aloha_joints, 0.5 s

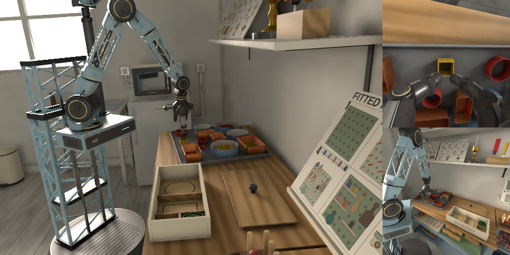R joints -28 25 25 127 -7 30 -73, 360 408 101, -9 9 -99, -64 76 12, 12, tips 0 -19 176, 30 123 159, 0 16 178, -30 121 160. Torso joints 429. Camera 1256 -890 604, -52 80 -30, 85 52 -6
[-0.486, 0.433, 0.443, 2.218, -0.115, 0.516, -1.282, 0.08, 0.000, -0.019, 0.176, 0.030, 0.123, 0.159, 0.000, 0.016, 0.178, -0.030, 0.121, 0.160, 0.429]

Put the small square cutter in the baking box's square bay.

[-0.481, 0.495, 0.519, 2.203, -0.247, 0.486, -1.137, 0.08, 0.000, -0.020, 0.176, 0.030, 0.126, 0.157, 0.000, 0.016, 0.178, -0.030, 0.126, 0.156, 0.429]
